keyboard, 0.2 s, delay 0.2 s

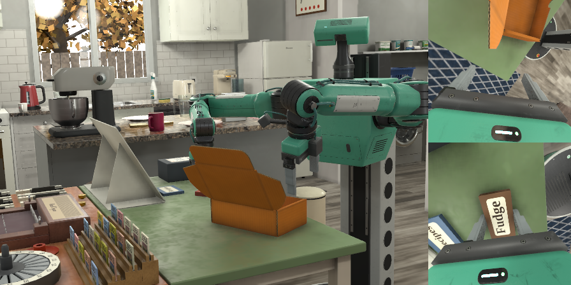R -46 443 1946, 0 100 0, 96 0 29, 55. L 204 281 1249, 7 94 34, 61 -31 73, 99. Base. Camera 457, -1 15 99, 100 4 0

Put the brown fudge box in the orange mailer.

R> d2 r47 s10 k1 e1 x2
